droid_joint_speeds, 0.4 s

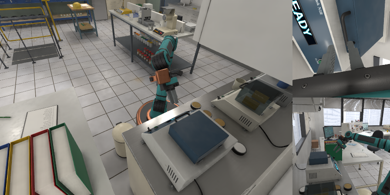R joints -44 -22 106 32 66 38, 322 406 1149, 1 69 -72, -1 72 69, 26. Camera 747 778 1657, -41 -62 -67, -85 52 4

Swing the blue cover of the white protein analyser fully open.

[-0.03, 0.00, 0.00, -0.01, -0.02, 0.02, 0.76]
